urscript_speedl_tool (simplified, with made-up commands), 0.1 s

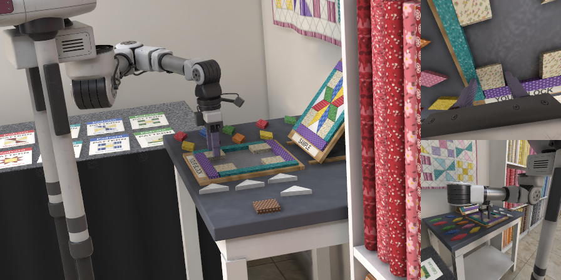R -44 588 1912, 0 100 0, 20 0 -98, 62. Base. Camera 619, -3 28 96, 100 9 0

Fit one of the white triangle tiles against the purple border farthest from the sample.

speedl(in_tool([-0.001, -0.001, -0.069, 0.00, 0.00, 0.00]), a=5)
rq_move(96)
set_base([0.000, 0.000, 0.00])
